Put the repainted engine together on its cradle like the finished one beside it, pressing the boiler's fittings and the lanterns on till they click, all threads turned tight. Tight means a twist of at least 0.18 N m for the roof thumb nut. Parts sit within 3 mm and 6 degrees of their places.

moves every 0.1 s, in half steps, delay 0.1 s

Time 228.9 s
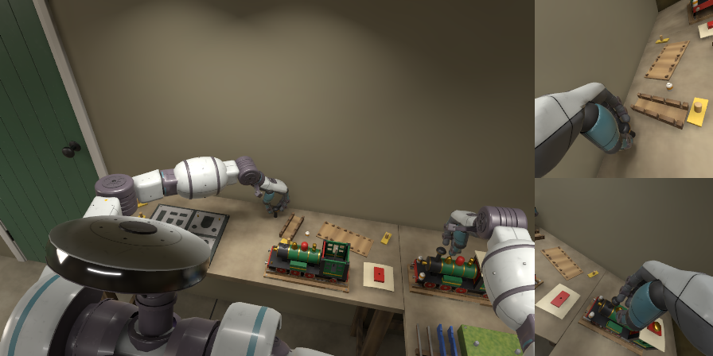C540 R640712428501600500521499598016t521540653i534576655m509576655e612663291 L510764519500600500412500453026t522465654i534420655m509419655e383697462

Lt500498500i499500500m500501500
Lt500491498i499501499m500504499
Lt501487497i499503499m500505498
hold
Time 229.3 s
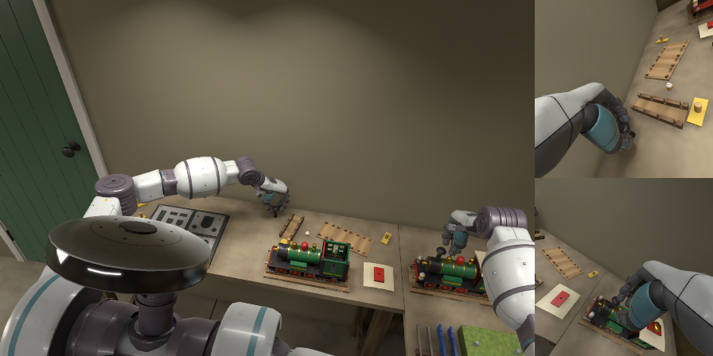C540 R640712428501600500521500598016t521540653i534576655m509576655e612663291 L510764519500600500412500453023t522463653i533420655m509419655e383697462

Li500505499m499506498
hold
hold
L500480500e499484503
L499456498e495470504
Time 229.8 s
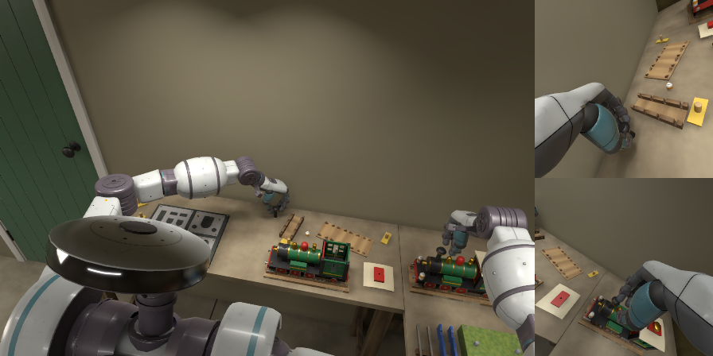C540 R640712428501600500521500598016t521540653i534576655m509576655e612663291 L510763519500600500412500453023t522463653i534420655m509420654e383697462

L500422496e493456505
L500404489e493452505
L503386480t500489497e491442504
L504388466t500490497e488440502
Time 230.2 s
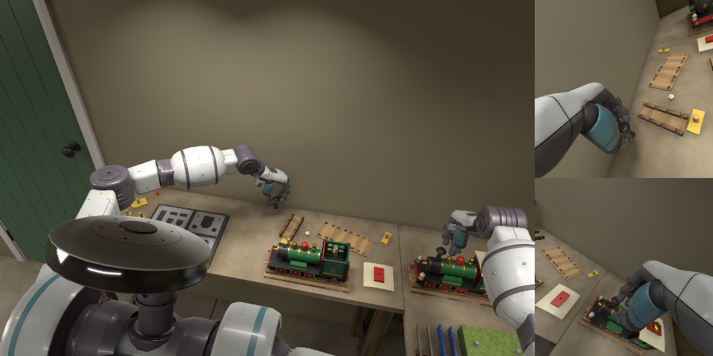C540 R640712428501600500521500598016t521540653i534576655m509576655e612663291 L510745517500600500412500453023t522463653i534420655m509420654e381687463

L506392447m500505498e485440501
L507406427t500489497i499506498m500506498e482446498
R500498500 L509426405t500490498i499505498m500505498e484454497
L510448391500500500500t500489497m500506498e486462497
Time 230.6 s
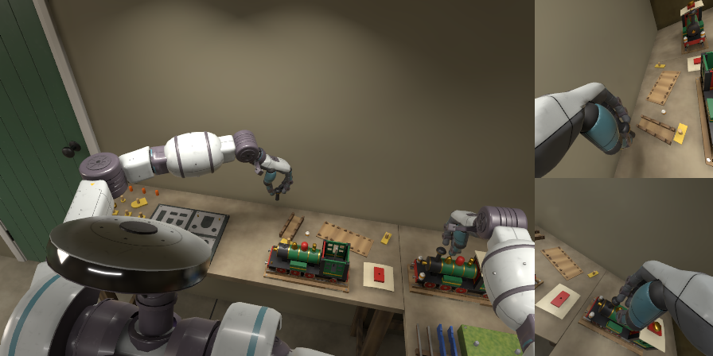C540 R641712428501600500521499598016t521540653i534576655m509576655e612663291 L511725503500600501412501453023t521463653i534421654m509420654e377675463

L511476381t501487497i499506499
L512490378t501486497i499506499m500507498
L511502376t501486496e502490499
L512504378e511486500
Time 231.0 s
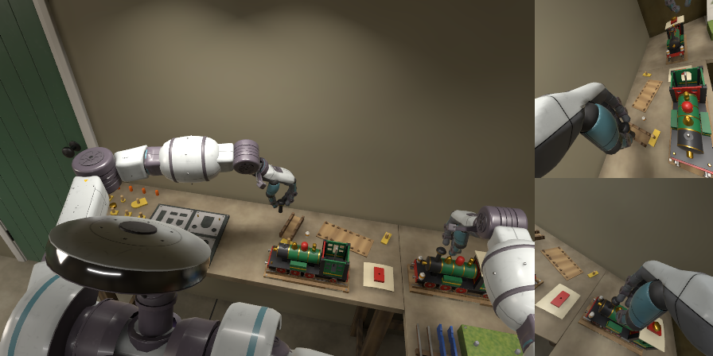C540 R640712428501600500521500598016t521540653i534576655m509576655e612663291 L514722478501600501412501453022t522463653i534421655m509420655e375672462

L512508380i499507498e513488501
L512516389
L507524423
L505532456
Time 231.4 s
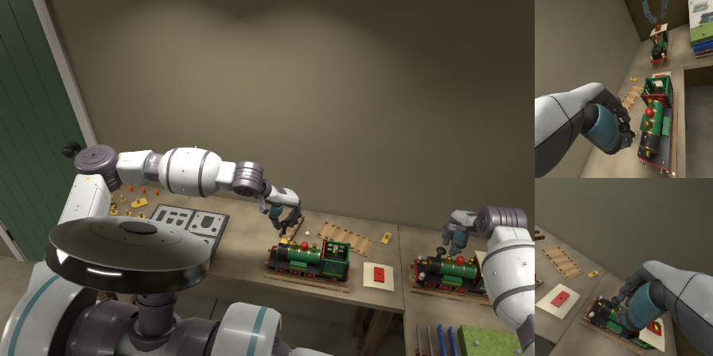C540 R641712428501600500521499598016t521540653i534576655m509576655e612663291 L516725456501600501412501453022t522463653i534421655m509420655e378671463

L502524482
L501512491t500491498i499505499m500505498
hold
L501502497
